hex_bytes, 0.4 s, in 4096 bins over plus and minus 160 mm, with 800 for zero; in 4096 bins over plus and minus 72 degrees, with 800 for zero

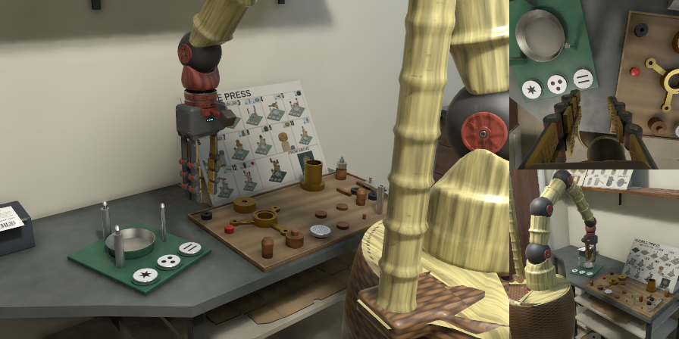R -104 415 986, -1 100 -1, 70 1 72, 40. Base. Camera 1372, 0 35 94, 100 -1 0

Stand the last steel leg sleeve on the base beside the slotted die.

600D408668028007F9B22800800800
